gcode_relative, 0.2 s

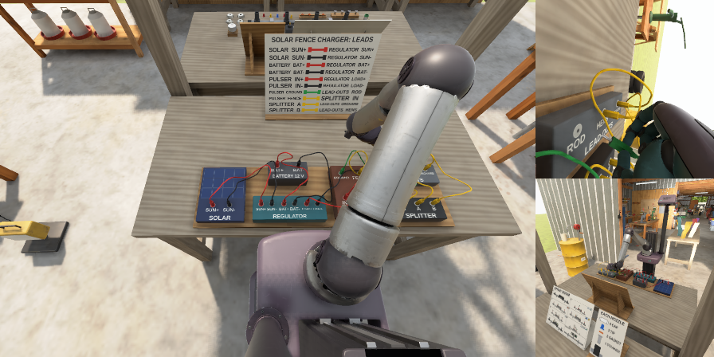R 420 -314 958, -68 -40 -62, 51 -86 0, 0, tips 18 36 105, 19 57 108, 6 45 62, -10 43 56, -22 42 50. Base. Head 0 62. Camera 8 152 1642, 47 0 -88, 0 -100 0

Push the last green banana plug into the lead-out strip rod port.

G91 G1 X0.1 Y-0.2 Z-0.6 A0.0 B0.0 C0.0 S0.0
